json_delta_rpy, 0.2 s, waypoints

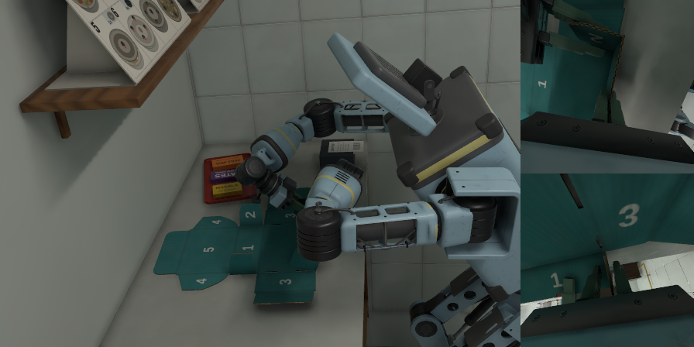R 445 -122 866, -74 1 -67, -2 -100 0, 22. L 409 -36 866, 36 -27 -89, -92 2 -38, 3. Base. Camera 360 1433 1862, 12 -87 -48, -99 -7 -11

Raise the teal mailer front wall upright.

{"right": {"position": {"x": 2.9, "y": -0.1, "z": 3.4}, "rotation": {"roll": 0.0, "pitch": -2.2, "yaw": 0.3}}, "left": {"position": {"x": -0.2, "y": -0.4, "z": -1.4}, "rotation": {"roll": 0.2, "pitch": 0.5, "yaw": -0.3}, "grip": 0.00}, "base": {"forward": 0.1, "left": 0.0, "turn_left": 0.0}}
